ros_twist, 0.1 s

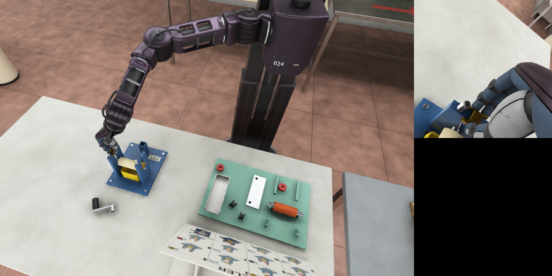R 449 -594 152, 13 13 -98, -24 -96 -16, 14, tips 13 25 104, 18 51 106, 3 52 105, -9 53 102, -22 63 93. Base. Camera 891 -237 860, -60 -4 -80, -9 100 3

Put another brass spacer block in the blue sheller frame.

twist: {linear: {x: 0.001, y: 0.005, z: -0.023}, angular: {x: 0.00, y: 0.00, z: 0.00}}
gripper: {position: 0.000}
thumb: {thumb_x: 0.000, thumb_y: 0.000, thumb_z: 0.000}
index: {index_x: 0.000, index_y: 0.000, index_z: 0.000}
middle: {middle_x: 0.000, middle_y: 0.000, middle_z: 0.000}
ring: {ring_x: 0.000, ring_y: 0.000, ring_z: 0.000}
little: {little_x: 0.000, little_y: 0.000, little_z: 0.000}
cmd_vel: {linear: {x: 0.000, y: 0.000}, angular: {z: 0.00}}
